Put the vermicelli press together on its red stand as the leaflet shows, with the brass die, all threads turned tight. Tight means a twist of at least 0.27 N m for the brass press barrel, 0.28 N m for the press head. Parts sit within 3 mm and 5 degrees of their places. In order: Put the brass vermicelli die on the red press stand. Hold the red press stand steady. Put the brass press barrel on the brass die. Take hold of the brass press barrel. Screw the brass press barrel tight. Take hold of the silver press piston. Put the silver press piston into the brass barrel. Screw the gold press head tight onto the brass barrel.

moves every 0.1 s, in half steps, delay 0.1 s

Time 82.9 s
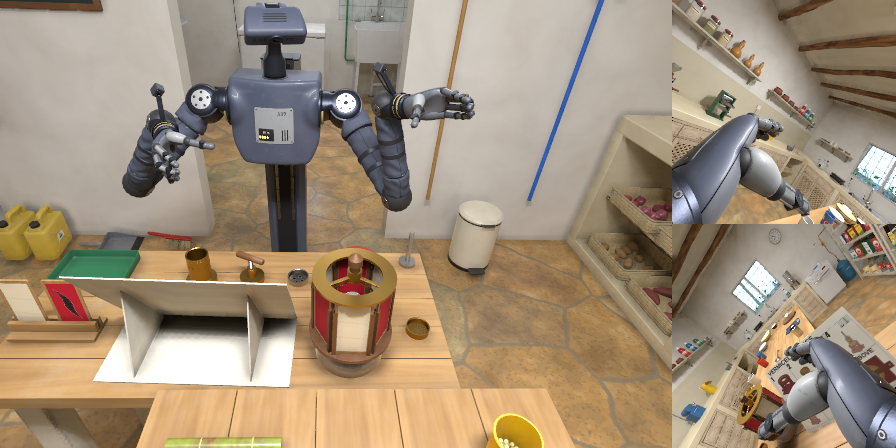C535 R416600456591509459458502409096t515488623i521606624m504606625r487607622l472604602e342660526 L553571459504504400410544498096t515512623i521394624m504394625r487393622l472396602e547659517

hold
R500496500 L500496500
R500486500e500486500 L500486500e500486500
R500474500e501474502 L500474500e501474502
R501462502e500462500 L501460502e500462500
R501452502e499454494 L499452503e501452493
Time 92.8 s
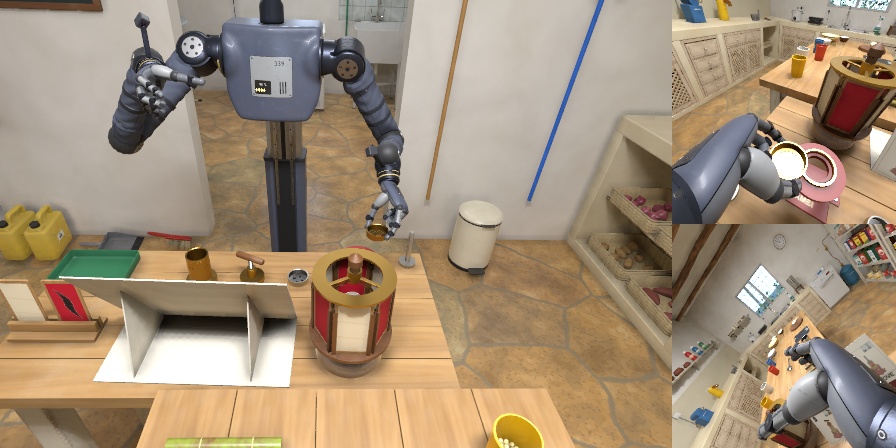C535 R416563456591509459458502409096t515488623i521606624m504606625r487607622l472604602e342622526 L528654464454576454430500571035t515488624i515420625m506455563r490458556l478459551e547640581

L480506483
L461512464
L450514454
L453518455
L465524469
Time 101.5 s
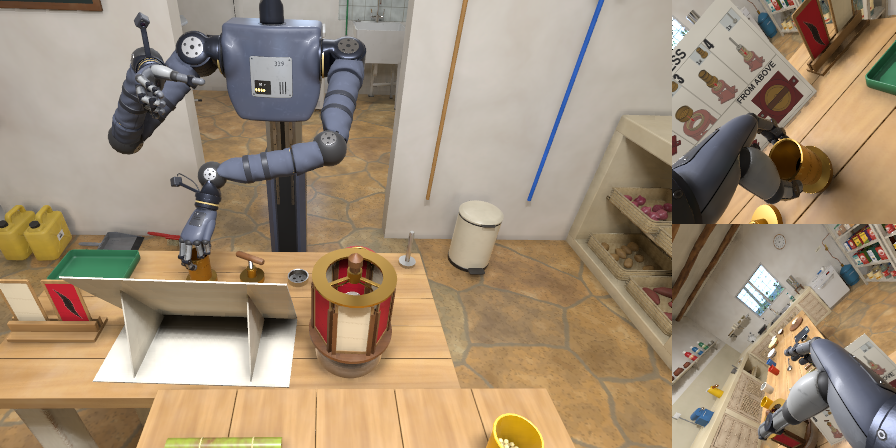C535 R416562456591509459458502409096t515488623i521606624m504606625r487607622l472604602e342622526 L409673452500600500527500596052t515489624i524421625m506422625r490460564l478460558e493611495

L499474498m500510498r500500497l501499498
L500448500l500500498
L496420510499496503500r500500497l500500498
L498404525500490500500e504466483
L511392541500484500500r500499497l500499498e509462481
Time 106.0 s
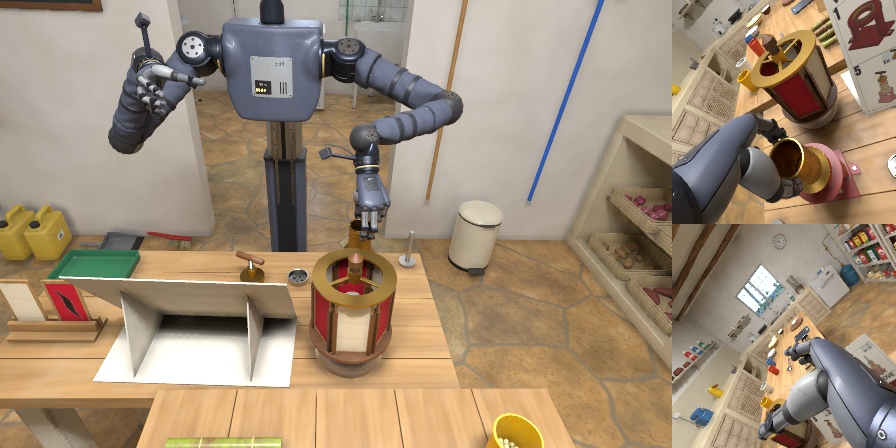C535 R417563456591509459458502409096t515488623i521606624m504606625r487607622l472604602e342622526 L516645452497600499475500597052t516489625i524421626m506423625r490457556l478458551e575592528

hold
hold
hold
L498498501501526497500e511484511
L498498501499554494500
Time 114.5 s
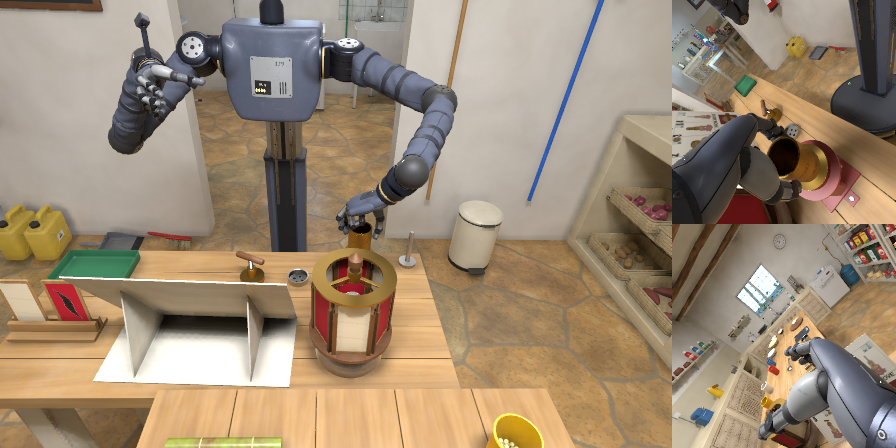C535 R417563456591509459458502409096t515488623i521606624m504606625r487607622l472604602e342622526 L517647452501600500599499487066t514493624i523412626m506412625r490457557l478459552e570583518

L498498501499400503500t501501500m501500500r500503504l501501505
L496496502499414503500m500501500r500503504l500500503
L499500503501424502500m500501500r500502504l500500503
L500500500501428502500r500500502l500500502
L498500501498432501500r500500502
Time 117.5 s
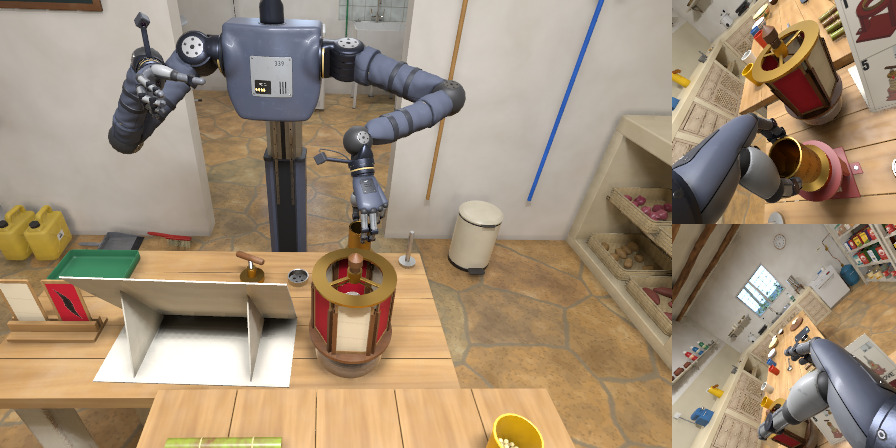C535 R416562456591509459458502409096t515488623i521606624m504606625r487607622l472604602e342622526 L516647453500600501486499599051t516486624i524419625m506420625r491460558l479460553e577582528

L502500499498586501500t500473495r499499499l500499499e520470531
L502500499498578501500
L502500499498570501500t500475495r499499499l500499499
L502500499498566501500
L501500497500566500500t500477496i499513499m500510498r500499499
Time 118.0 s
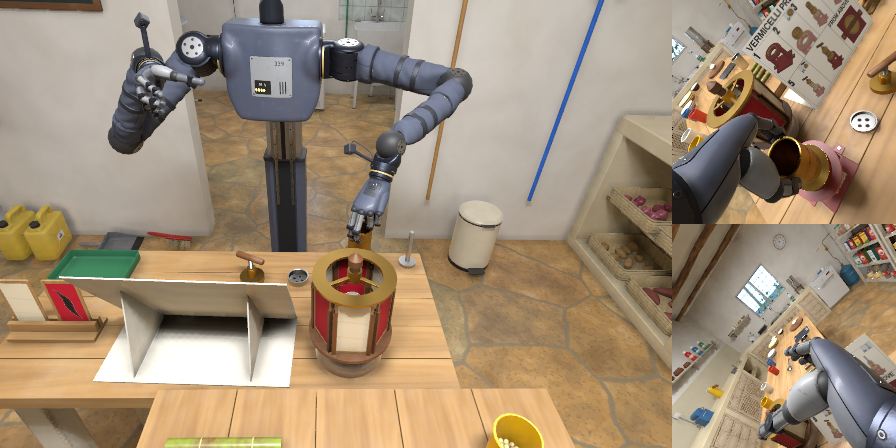C535 R416563456591509459458502409096t515488623i521606624m504606625r487607622l472604602e342622526 L516647453500600500556500583051t515486624i524419625m506420625r490458557l478459551e579577531

L501500497501570502500
L502500499499570503500e487504475
L502500499499576503500
L499500498498590501500
L500500500498602501500t499476495i499515498m500512497r500499499
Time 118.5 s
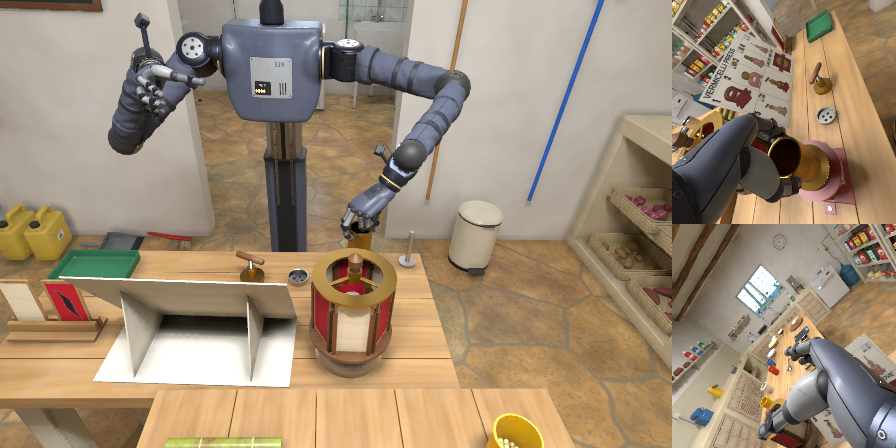C535 R416563456591509459458502409096t515488623i521606624m504606625r487607622l472604602e342622526 L516647452500600500595500531051t516485624i524418626m506419625r490458556l478458551e574580522

L500500500500606500500e443514427
L500500500500606500500
L500500500500604500500t501475495i498516498m501513497
L500500500500596500500e431500436
L500500500500578500500
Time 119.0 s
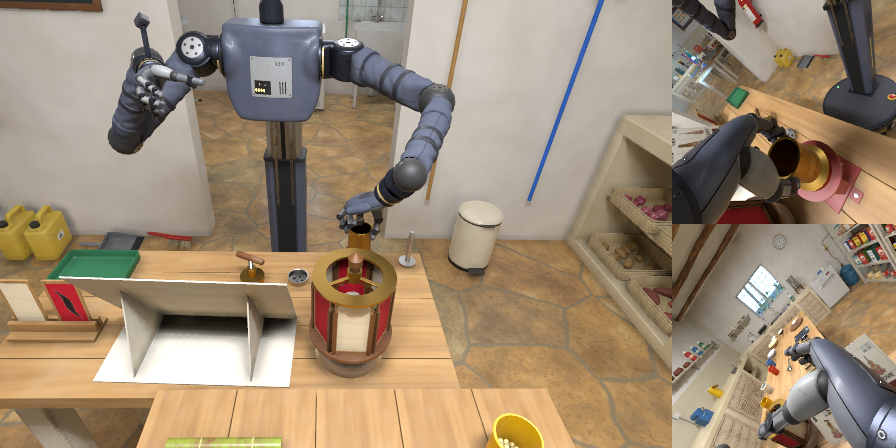C535 R416563456591509459458502409096t515488623i521606624m504606625r487607622l472604602e342622526 L516647452499600500580500440051t513485624i524419626m506419625r490457556l478458551e558582504

L501500502500552500500
L501500502499524498500
L503500501501500497500t501486498i499508499m500507499
L503500501502478499500t500499500i500501500m500501500
L502500499500450500500t501501500i500498500m500499500
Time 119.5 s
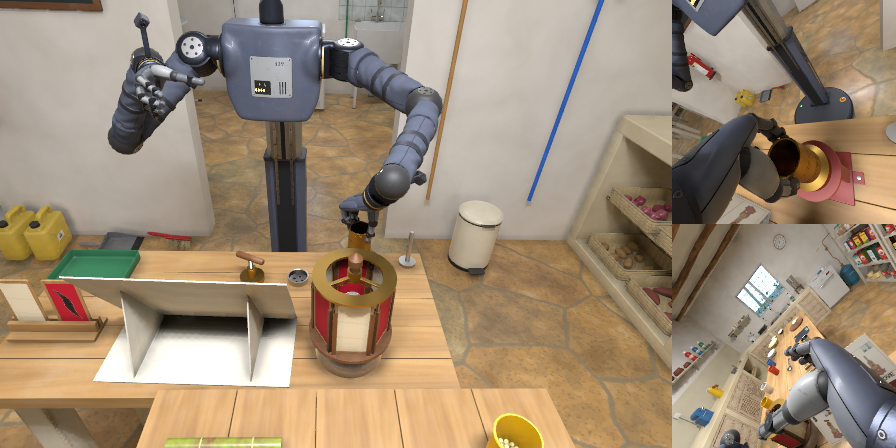C535 R416563456591509459458502409096t515488623i521606624m504606625r487607622l472604602e342622526 L516647452500600500560500420052t512486624i524419626m507419625r490457556l478458551e554582501

L502500499500420500500t502502500i500497500m500497500e555500548
L503500501500402500500t501503500i500496500m500497500
L503500501500396500500t501509500i500493500m500493500r500501502l500501501e572488574
L501500502499394503500t501508500i499493500m500493500r500502504l500501504
L500498500499392503500i499497500m500496500r500502507l500501503
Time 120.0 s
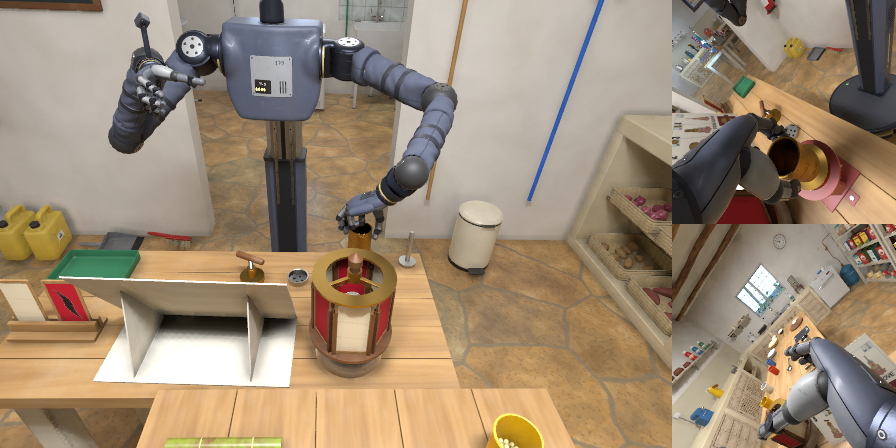C535 R417563456591509459458502409096t515488623i521606624m504606625r487607622l472604602e342622526 L517647452501600500599499485065t513492624i524411626m507412625r490458557l478459551e570581517

L500496500499400503500t501502500i500501500m500501500l501501505e544480564
L498498501499414503500t501500500i500502500m500502500l500500503e530470546
L498498501498424501500r500500502l500500503
L498500501500430500500r500500502l500500502
L498500501501436502500r500500502
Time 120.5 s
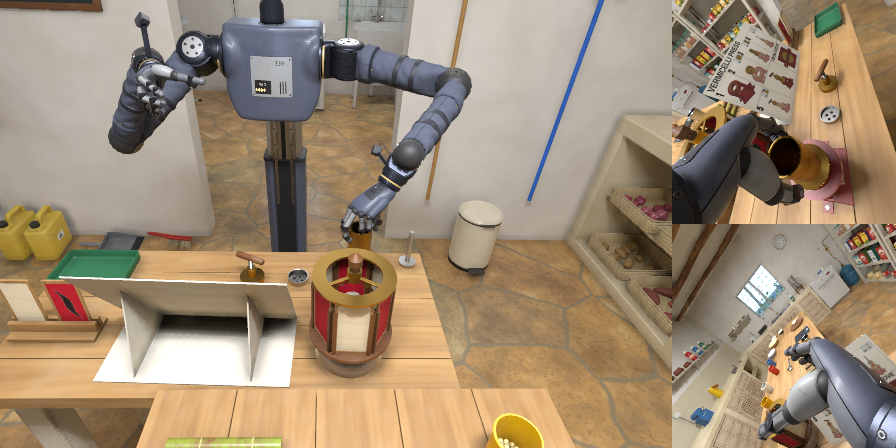C535 R416562456591509459458502409096t515488623i521606624m504606625r487607622l472604602e342622526 L517647452501600500578499562069t515495624i524411626m507411625r490459563l478460557e578575529

L499500503501438502500r500500502
L499498503500438500500l501500501e505512511
L500498500500432500500
L500500500500426500500
L499500498498422501500l500501501
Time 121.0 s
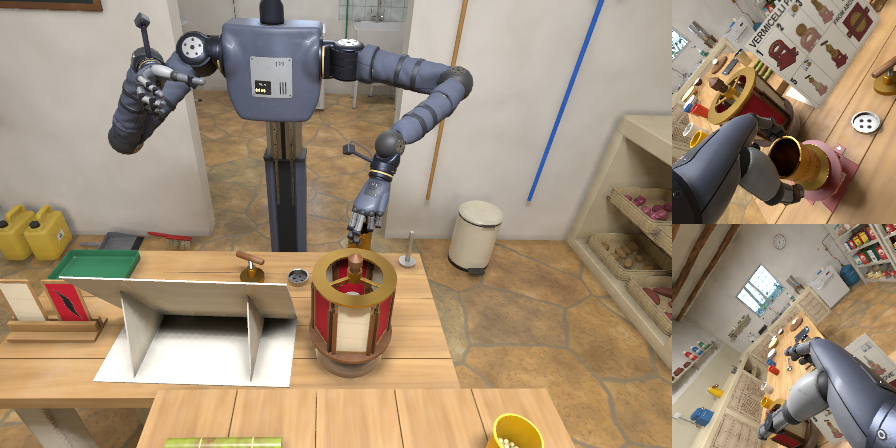C535 R416562456591509459458502409096t515488623i521606624m504606625r487607622l472604602e342622526 L517647453500600501530499596069t515495624i524411626m507411625r490459566l479460559e579577530

L499500498500410500500
L499500498500400500500e461518438
L498500501501396497500
L498500501501400497500
L498502501502414499500
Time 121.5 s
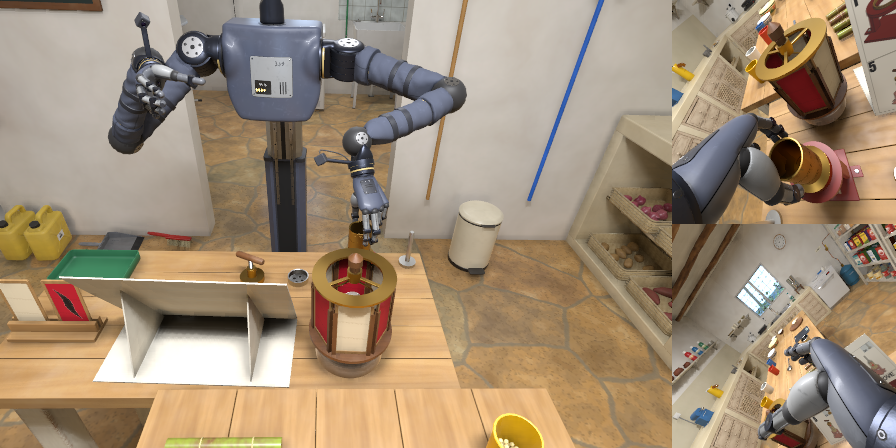C535 R416562456591509459458502409096t515488623i521606624m504606625r487607622l472604602e342622526 L516647453499600499447500585069t515495624i524411626m507411625r490459566l479461560e569583516

L498500501502436499500t500493500i500505500m500506500e456512453
L501500502504462498500t500487500i500511500m500512500
L501500502502482499500i500511500
Lt500501500i500504500m500505500
Lt501499500
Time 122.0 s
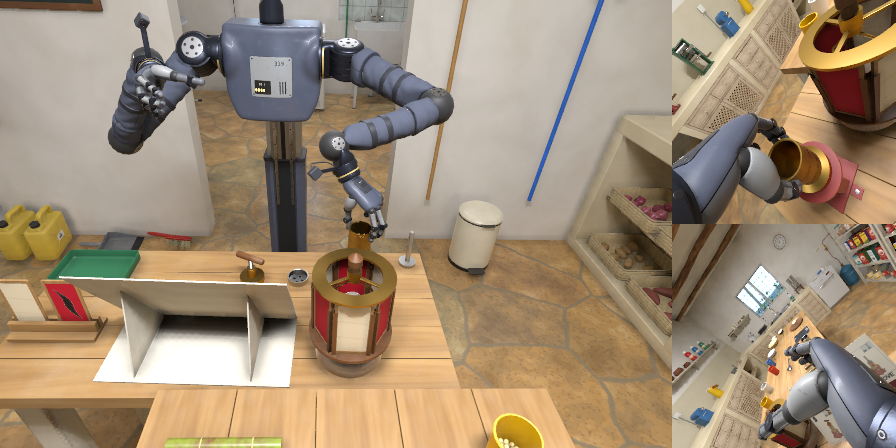C535 R416562456591509459458502409096t515488623i521606624m504606625r487607622l472604602e342622526 L516647453499600499417500555054t514489624i524420626m507420626r490459566l479461560e563585509

Lt501488499i499505499m499506498r500500499l500500499
Lt502477497i499510498m499510497r500500497l501500497
Lt502472496i499513498m499512497
Lr500500497l501499497
L502500499t503472495i499514498m500513497r500500497l501500497
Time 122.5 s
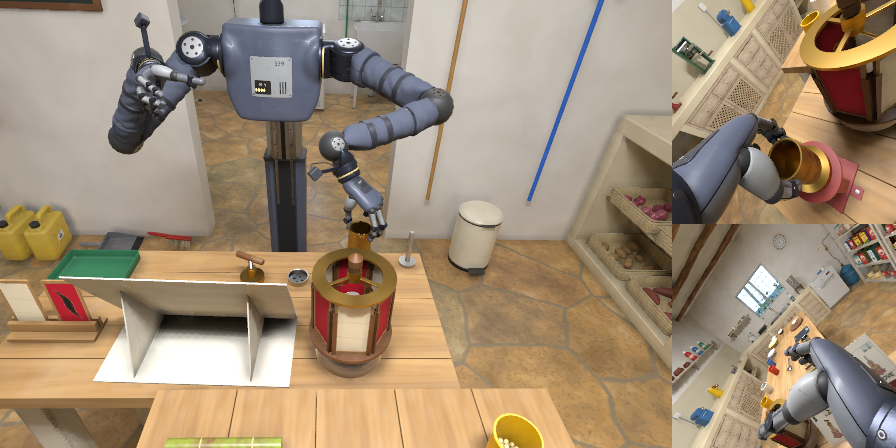C535 R416563456591509459458502409096t515488623i521606624m504606625r487607622l472604602e342622526 L516647453499600500417500556052t514488624i524421625m506422625r490459563l479461557e563585509

hold
Lr500500497l500500498
Lt502472495r500500497l500500498
hold
Lt502474495i499513498r500499498l500499498
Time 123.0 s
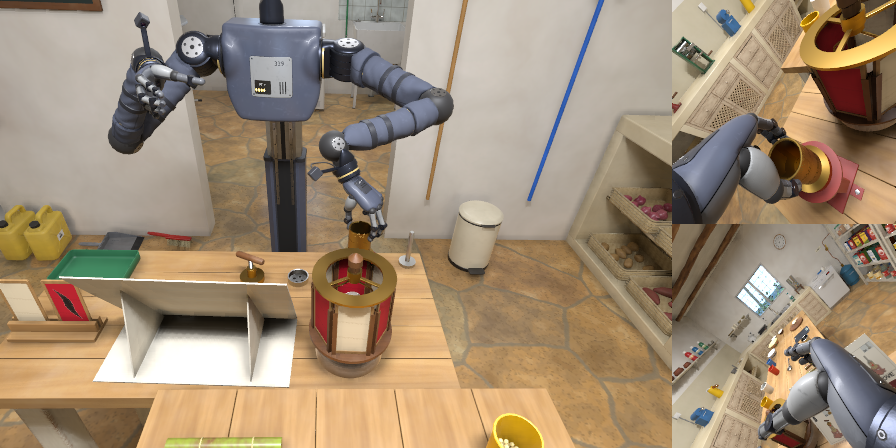C535 R416562456591509459458502409096t515488623i521606624m504606625r487607622l472604602e342622526 L516647453499600500417499556051t514488624i524421625m506422625r490460559l479461553e563585509

L501500497500518500500
L501500497499544498500t502475496i499512499m500511498r499499498
L502500499499574498500r499499499l500499499
L502500499498596501500t502475496e556474565
L502502499498606501500t502476496i499511498r500498499l500499499
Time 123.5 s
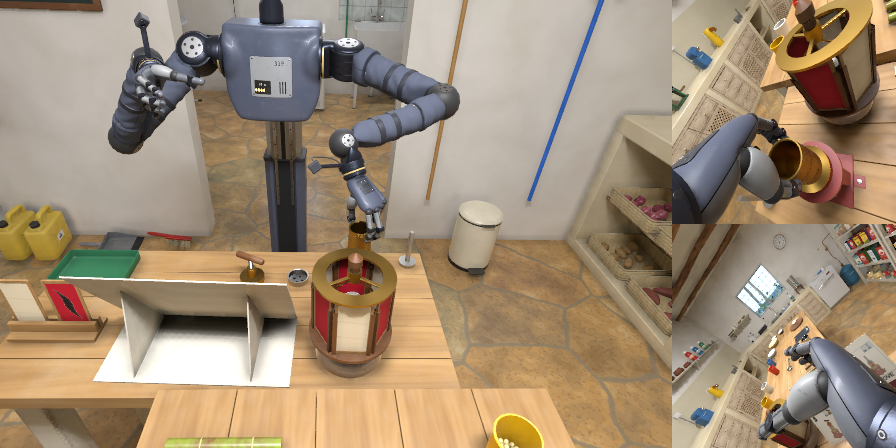C535 R416563456591509459458502409096t515488623i521606624m504606625r487607622l472604602e342622526 L516647453500600500453500588051t515489624i524421626m506423625r490458557l478459551e571582518

L502502499498610501500t501477497m500510498
L502502499500600500500e533474553
L503502501500584500500t499477496
L501502502499576503500
L501502502499570503500i498513498
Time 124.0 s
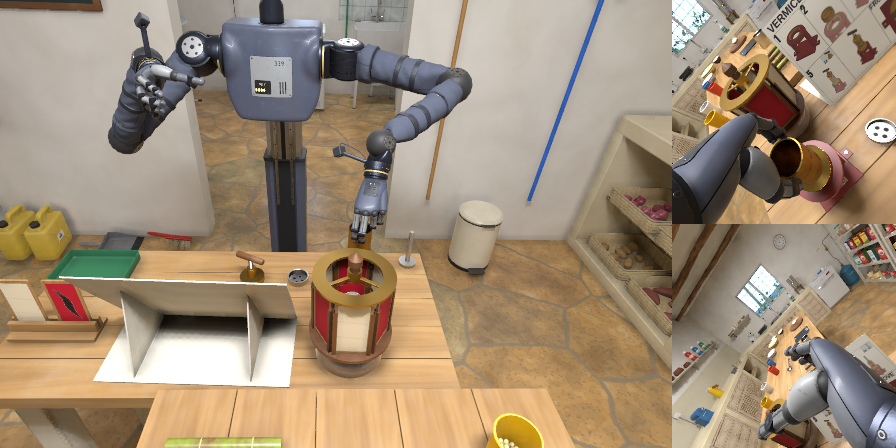C535 R416563456591509459458502409096t515488623i521606624m504606625r487607622l472604602e342622526 L516647452500600500536500593051t516488624i524420625m506422626r490457556l478458551e579576530

L503500501500566500500
L503500501500562500500
L504502498500564500500
L504502498500570500500e487524479
L503500501501574502500e484538477
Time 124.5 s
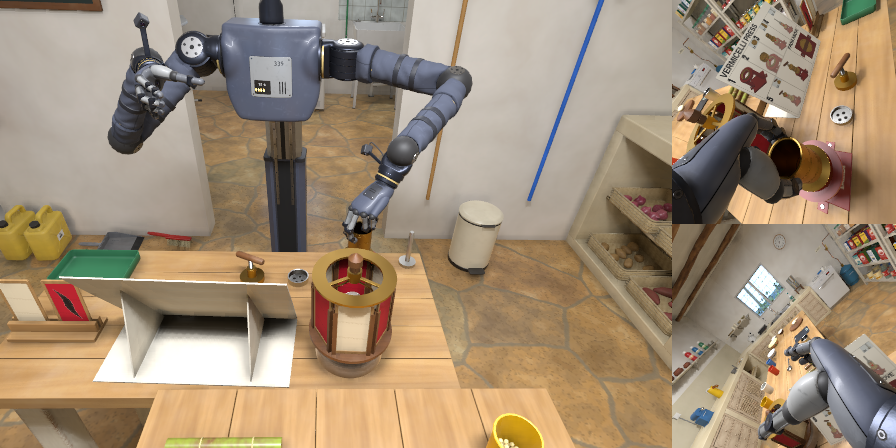C535 R416562456591509459458502409096t515488623i521606624m504606625r487607622l472604602e342622527 L516647452501600500583499556051t516487624i524420625m506421626r490457556l478458551e577577528

L503500501501580502500
L504502500501594502500t497479497m501512497
L503502501500602500500
L503500501500598500500
L504500500500588500500i499515498m500514496
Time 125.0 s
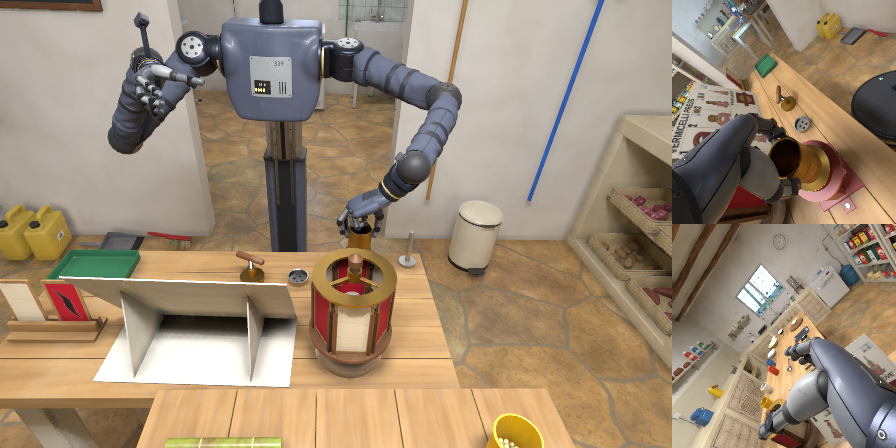C535 R416563456591509459458502409096t515488623i521606624m504606625r487607622l472604602e342622526 L516647452500600499597500477051t515486624i523419625m506420626r490457556l478458551e567584514

L504500500502578499500t499478496i499516498
L505500502502568499500m501514496e451496451
L507500506502560499500t497478496
L509500505501552497500t495477496i500518498e464488467
L508500503501544497500t494476495e469490474
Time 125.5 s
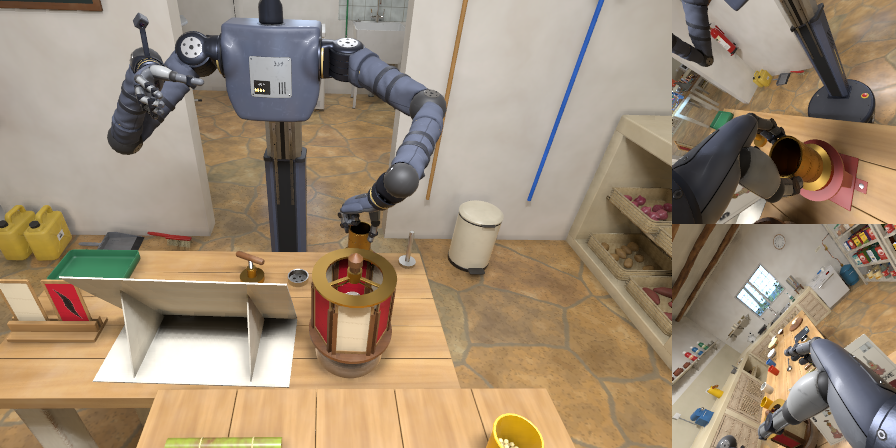C535 R416563456591509459458502409096t515488623i521606624m504606625r487607622l472604602e342622526 L515647452499600499569500427051t518486624i523418625m505421625r490457556l478458551e556584503

L507500501502534499500t493476495m501514496
L507502501502520499500t493476495
Lt496477495
Lt496478495m502513497
hold
